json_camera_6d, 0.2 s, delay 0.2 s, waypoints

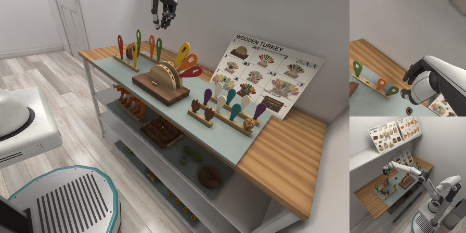R -77 -506 873, -11 73 68, 65 -47 60, 24, tips 21 44 177, 34 89 178, 9 89 178, -14 57 94, -31 56 85. Base. Camera 1297, 12 -75 -65
{"arm": {"position": [-0.077, -0.506, 0.873], "rotation": [-0.751, -0.508, 0.423, 0.652, -0.465, 0.599], "gripper": 0.024, "thumb": [0.021, 0.044, 0.177], "index": [0.034, 0.089, 0.178], "middle": [0.009, 0.089, 0.178], "ring": [-0.014, 0.057, 0.094], "little": [-0.031, 0.056, 0.085]}, "base": [0.000, 0.000, 0.000]}

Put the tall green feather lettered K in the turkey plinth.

{"arm": {"position": [-0.089, -0.493, 0.908], "rotation": [-0.753, -0.497, 0.432, 0.652, -0.473, 0.593], "gripper": 0.024, "thumb": [0.021, 0.044, 0.177], "index": [0.033, 0.088, 0.177], "middle": [0.008, 0.088, 0.178], "ring": [-0.014, 0.057, 0.094], "little": [-0.030, 0.056, 0.085]}, "base": [0.000, 0.000, 0.000]}
